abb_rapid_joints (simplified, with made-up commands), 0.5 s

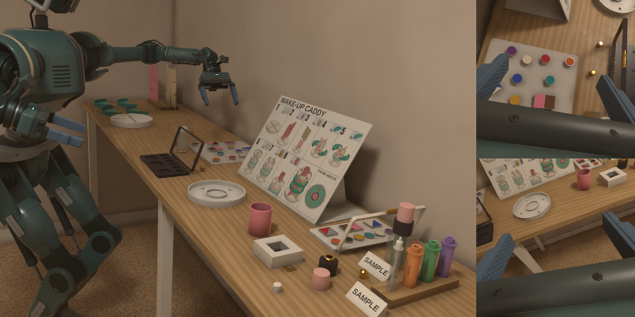R joints -10 34 53 126 -91 81 -29, 385 -404 225, 83 44 -35, 47 -88 -1, 110. L joints 92 69 -89 93 -66 54 -35, 553 294 201, 44 -55 -71, -78 -63 0, 110. Torso joints 353. Base. Camera 926 -1297 509, -17 94 -31, 98 20 7
T_ROB_R: MoveAbsJ [-9.7,33.9,53.0,125.5,-91.0,80.7,-28.9], v10, fine, tool0;
T_ROB_R: g_MoveTo 110.0;
T_ROB_L: MoveAbsJ [92.2,69.1,-89.2,93.0,-65.7,53.8,-34.6], v10, fine, tool0;
T_ROB_L: g_MoveTo 110.0;
Set_torso [352.9];
Set_base [0.0,0.0,0.0];

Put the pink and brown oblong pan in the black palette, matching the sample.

T_ROB_L: MoveAbsJ [92.2,69.1,-89.2,93.1,-65.7,53.8,-34.6], v50, fine, tool0;
Set_base [4.8,37.5,-3.6];
